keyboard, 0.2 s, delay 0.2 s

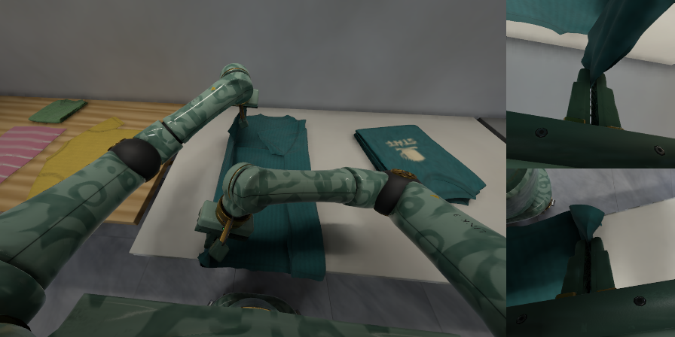R -102 432 112, -46 86 -23, -89 -46 7, 4. L -36 347 577, 3 70 72, -99 -5 9, 4. Base. Camera 488, 0 78 62, 100 0 0

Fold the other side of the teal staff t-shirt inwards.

R> a10 w1 z3 L> z2 B 0 -12 0.0
